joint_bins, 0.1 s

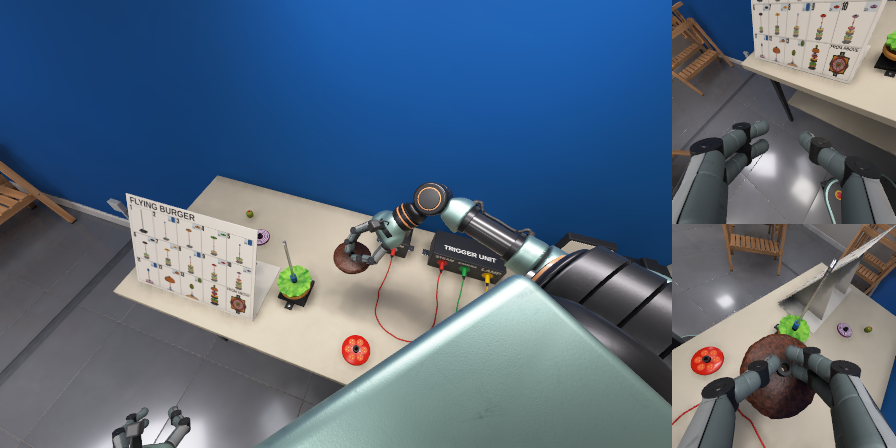R joints -13 49 110 85 -67 7, 422 -266 1099, 25 65 -71, 96 -9 25, 8, tips 0 -13 145, 12 9 145, -12 15 147. L joints -51 2 135 0 -37 69, 320 239 1047, 73 0 -69, -26 -93 -27, 32, tips 0 25 146, 12 -24 147, -12 -24 147. Torso joints 945. Base. Head -30 52. Camera 116 -39 1700, 53 -31 -79, -50 -87 0

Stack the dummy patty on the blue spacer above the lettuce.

138 119 135 117 116 143 0 128 128 128 128 128 128 128 128 128 128 128 128 128 128 128 65 128 128 128 128 128 128 128 128 128 128 128 128 128 128 128
